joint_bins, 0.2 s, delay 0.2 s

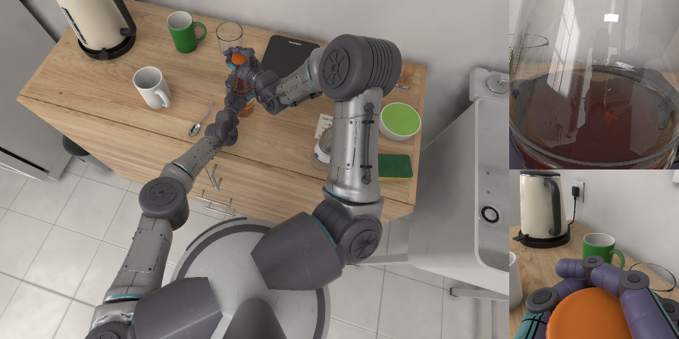R joints 134 24 5 110 152 -60 -107, 485 -200 201, 98 22 -1, 22 -96 16, 0, tips 0 8 87, 8 -14 86, -8 7 91. L joints 72 -23 76 35 126 -22 -127, 462 -226 108, 69 -73 0, -73 -69 1, 48, tips 0 29 95, 8 -27 96, -8 -33 99. Torso joints 286. Camera 28 -26 679, 32 -17 -93, -47 -88 0

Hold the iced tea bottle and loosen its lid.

125 135 127 114 82 133 157 0 128 127 129 128 128 127 128 128 128 128 128 128 128 128 128 128 101 128 128 128 128 128 128 128 128 128 128
